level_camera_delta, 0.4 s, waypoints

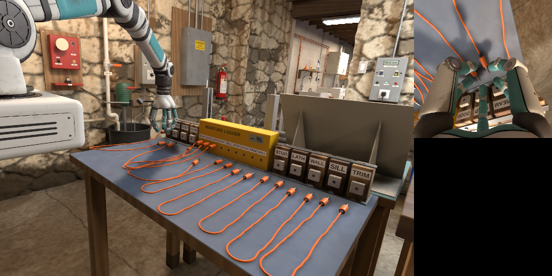R -184 236 1076, -1 100 1, 56 0 83, 44, tips 0 -30 146, 29 -9 147, 18 24 147, -18 25 147, -28 -9 146. Base. Camera 1074, 1 24 97, 100 -6 0

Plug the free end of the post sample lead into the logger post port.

R480561479499500500499t500500500i500500500m500500500r500501500l500500500 B500500500
